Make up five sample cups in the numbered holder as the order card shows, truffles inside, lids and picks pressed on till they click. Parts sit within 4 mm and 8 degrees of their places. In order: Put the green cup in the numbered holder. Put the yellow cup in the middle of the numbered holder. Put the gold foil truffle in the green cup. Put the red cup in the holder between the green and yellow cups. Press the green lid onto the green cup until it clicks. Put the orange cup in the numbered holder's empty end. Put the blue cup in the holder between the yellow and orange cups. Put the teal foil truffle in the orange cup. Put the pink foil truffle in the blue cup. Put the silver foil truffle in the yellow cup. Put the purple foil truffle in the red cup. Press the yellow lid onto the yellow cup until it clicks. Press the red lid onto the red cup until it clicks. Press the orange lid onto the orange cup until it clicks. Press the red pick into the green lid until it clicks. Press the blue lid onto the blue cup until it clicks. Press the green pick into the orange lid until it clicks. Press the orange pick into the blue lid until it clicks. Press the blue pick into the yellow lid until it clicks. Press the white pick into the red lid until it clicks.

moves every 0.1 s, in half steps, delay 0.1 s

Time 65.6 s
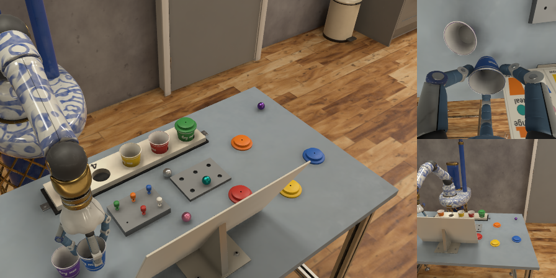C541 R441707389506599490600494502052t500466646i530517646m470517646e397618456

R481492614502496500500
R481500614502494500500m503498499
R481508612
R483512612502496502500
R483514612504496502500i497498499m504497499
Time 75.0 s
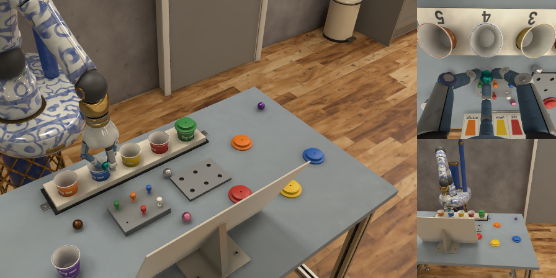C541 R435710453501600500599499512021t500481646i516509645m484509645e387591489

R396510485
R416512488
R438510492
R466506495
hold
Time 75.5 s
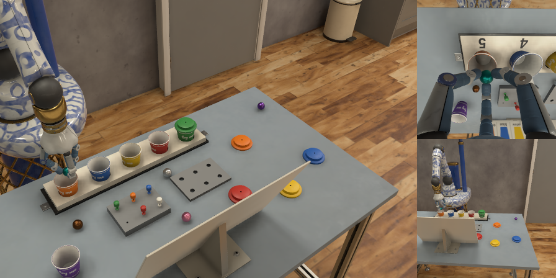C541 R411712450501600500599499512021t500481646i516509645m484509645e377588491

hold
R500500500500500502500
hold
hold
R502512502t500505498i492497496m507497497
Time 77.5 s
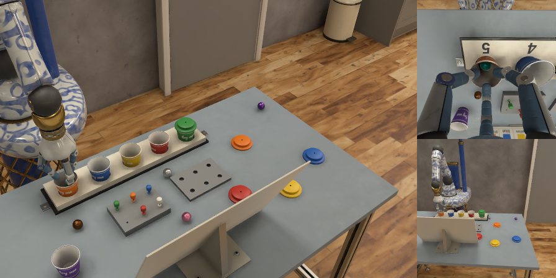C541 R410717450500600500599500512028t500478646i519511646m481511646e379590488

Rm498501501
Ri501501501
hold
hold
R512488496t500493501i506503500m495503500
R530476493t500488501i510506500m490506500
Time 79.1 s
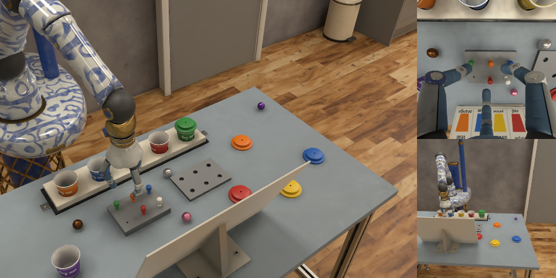C541 R457712439499600501599501512059t500463647i532519647m468519647e402603479

R599522475
R599528477
R597534477
R591536479
R573530480
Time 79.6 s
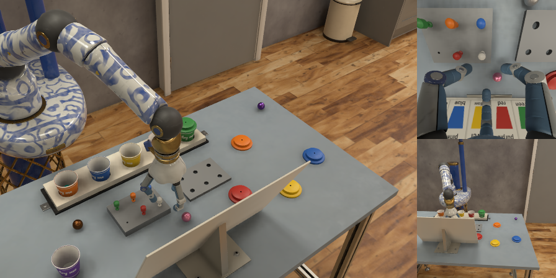C541 R481718433499600501599501512059t500463647i532519647m468519647e419622472

R554522486
R528512491
R510506496
hold
hold
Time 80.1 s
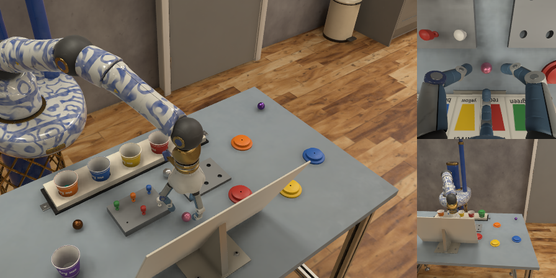C541 R493723430499600500599501512059t500463647i532519647m468519647e427637470

R498518500t500503500i497498500m503498500
R498536500t500509500i492495500m508496500
R498540498t500512500i489494500m511494500
R500530498t500513500i489494500m511494500
R500522500t500512500i489494500m511493500
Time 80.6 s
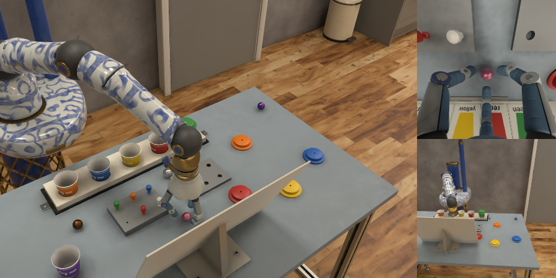C541 R493730430500600500599500512040t500473647i524514647m476514647e428639470

R500514500t500503499i495497498m504497498
R500506500t500507497i491495496m509495496
Rt500502499i498499499m502499499
Rt500505499i494497499m506497499
Rt500507498i490494497m510495497
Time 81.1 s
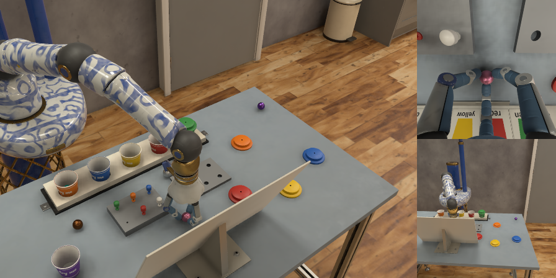C541 R493732430500600500599500512024t500481646i517510646m482510646e428641469

Rt500509497i488493495m512493495
Ri489493494
R498496500i489494494
R496476502
R492452506
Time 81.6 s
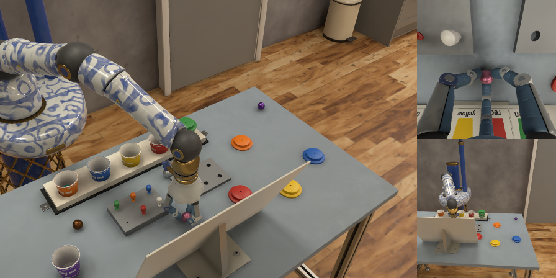C541 R492732430500600500599500512021t500482646i516509646m483509646e428640469

R472430515
R451418527
R431424538
R417442546
R407460549
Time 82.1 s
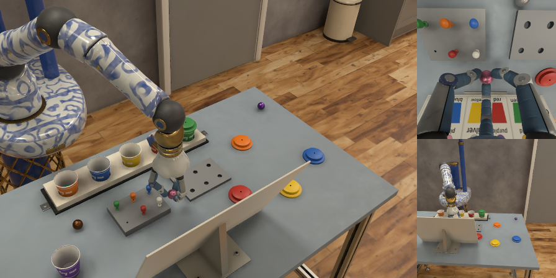C541 R481714437501600499599499512021t500482646i516509646m483509646e419621474

R402474553
R400486555
R398494553
R398498553
R398500553
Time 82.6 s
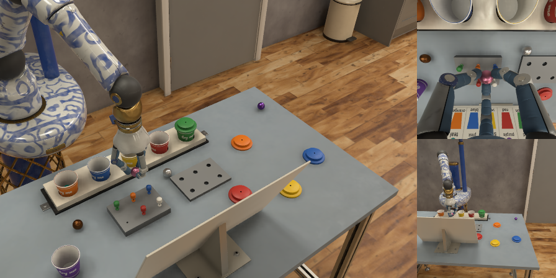C541 R455709450501600499599499512021t500482646i516509646m483509646e401600484

R398506555
R405510551
R421512542
R441512530
R468508517
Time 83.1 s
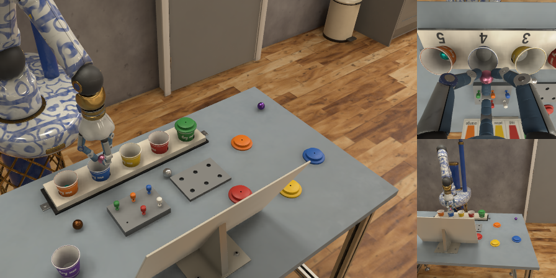C541 R432712463501600500599499512021t500482646i516509646m483509646e386590493

hold
hold
hold
R500512502t500507497i491495495m510495495
R500526502t500506497i492496496m509497496
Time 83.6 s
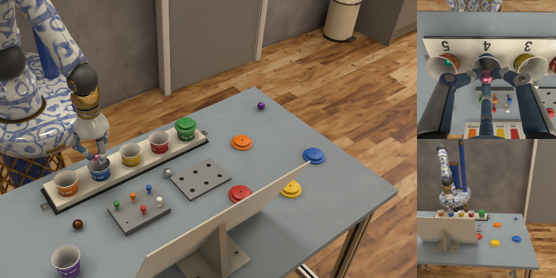C541 R429712465500600500599500512021t500482646i516509646m483509646e385589495

R500526500t500505498i494497497m507497497
R500518500t500504498m506497497
Rt500503499i495498498m505497498
Rm505498498
R500500500t500503499
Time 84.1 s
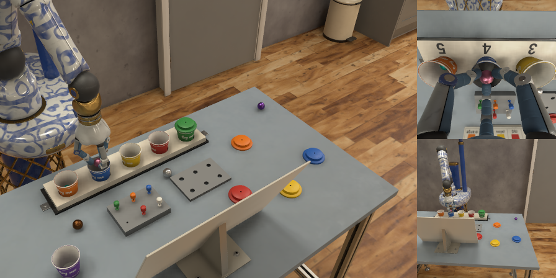C541 R429717465500600500599500512022t500481646i516510646m483510646e388591492

Rt500503499i496498498m505498498
Rt500502500i497499499m503499499
Rt500501500i499500500m501499500
Rt500499500i500501500m499500500
Ri501500500m499501500
Rt500498499i502501499m499501499
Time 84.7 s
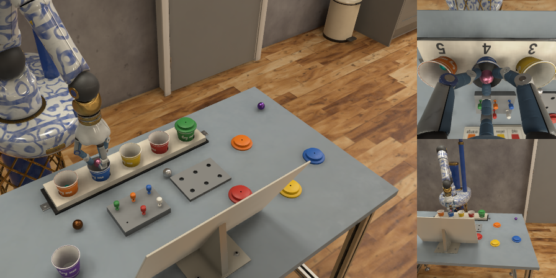C541 R429717465500600500599500512024t500480647i517510647m482510647e388591492

Rt500497500m498501500
Ri502501500m498501500
Rt500498500
hold
hold
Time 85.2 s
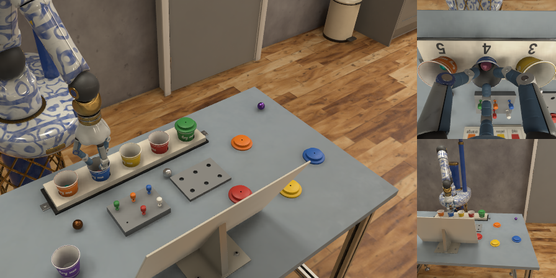C541 R429717465500600500599500512030t500477647i519511646m480511647e388591492

hold
hold
hold
hold
hold
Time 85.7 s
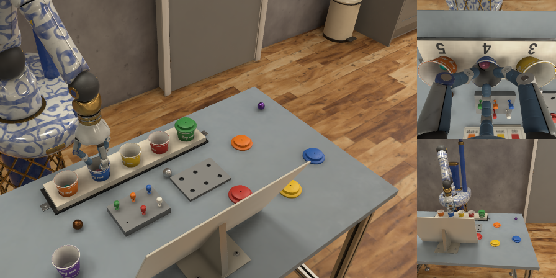C541 R429717465500600500599500512030t500477646i520511646m480512647e388591492

R512484500t500497500i503502500m498501500
R528472503500502500500t500492500i508505500m493504500
R558476510500506500500t500487500i512507500m488507500
R586488512500510500500m490506500
R602494515500510500500
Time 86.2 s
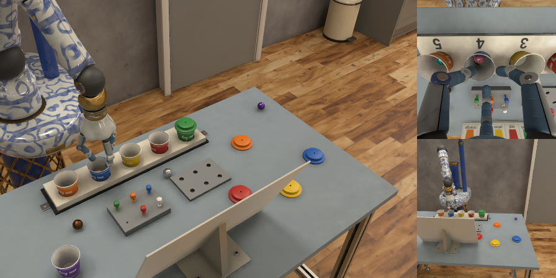C541 R436713466500600500600500510044t500469647i526515646m474515647e389591493

R604496515500510500500
R604500515500512498500
R602506515500512498500
R596524515500510498500
R584542512500508498500
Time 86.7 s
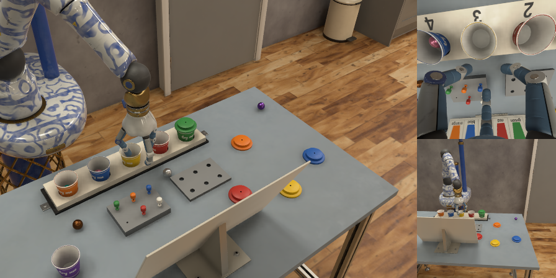C541 R463713469499600500600501499058t500463647i532519647m468519647e405599492

R560550508500506498500
R538544505500504496500
R518526503
hold
hold
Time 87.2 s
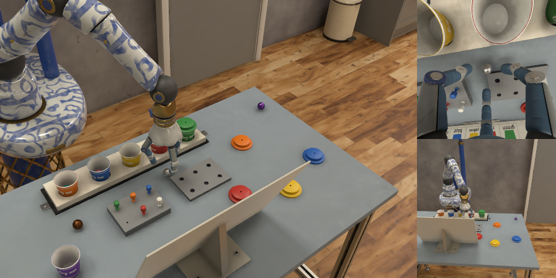C541 R477723471500600500600500495058t500463647i532519647m468519647e417609490

hold
hold
hold
R500518498t500505500i495497500m505497500
R500536496t500511500i490494500m510494500
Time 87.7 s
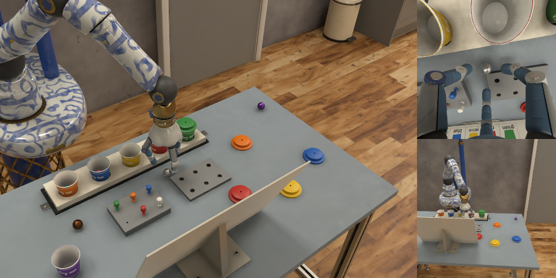C541 R477723471501600500600500495058t500463647i532519647m468519647e417609490

R500538498t500512500i490494500m511494500
R500530500t500512500i490494500m511494500
R498522500t500506500i495497500m505497500
R498514500t500504499i494497498m506496498
R500506500t500502500i498499500m502498500
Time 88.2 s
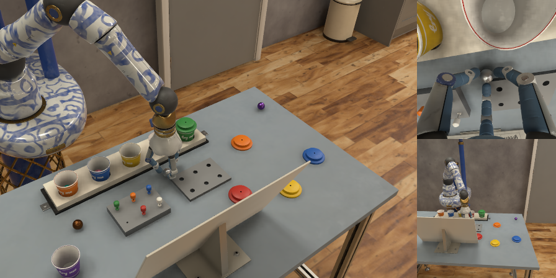C541 R477732471500600500600500495028t500479647i520511647m481511647e421613488

Rt500504500i496498500m504498500
R500502500
Rt500501499i499499499m501500499
Rt500503498i495497497m505497497
Rt500507496i491495495m509495495
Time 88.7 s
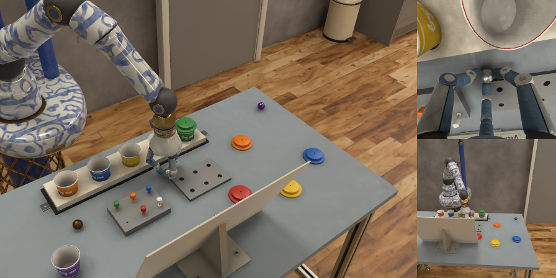C541 R477732471501600500600499495023t500481646i517510646m483510646e421613488

R498498500i490494495m510494495
R498480500t500507497i491495496
R494456502m509495496
R478432507500496500500e463456521
R460420513500492502500
